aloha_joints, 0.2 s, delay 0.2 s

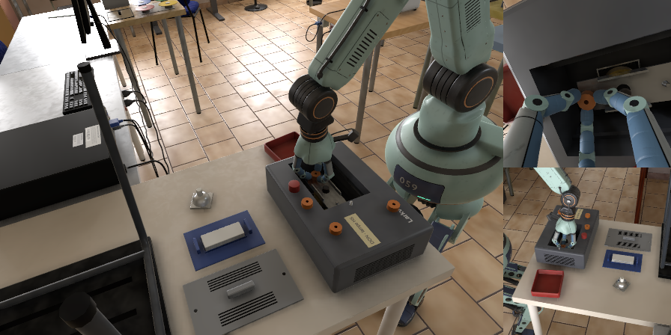R joints 19 11 121 -6 46 -39, 310 -151 75, -19 -8 -98, 89 40 -21, 19, tips 0 -18 146, 14 10 146, -16 9 146. Torso joints 138. Base. Camera 825 254 664, -46 -60 -65, -74 67 -9
[0.339, 0.192, 2.108, -0.103, 0.805, -0.677, 0.14, 0.000, -0.018, 0.146, 0.014, 0.010, 0.146, -0.016, 0.009, 0.146, 0.138, 0.000, 0.000, 0.000]

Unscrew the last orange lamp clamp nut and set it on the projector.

[0.292, 0.104, 2.252, -0.269, 0.596, -1.402, 0.03, 0.000, -0.008, 0.141, 0.004, 0.002, 0.140, -0.003, 0.002, 0.139, 0.138, 0.000, 0.000, 0.000]
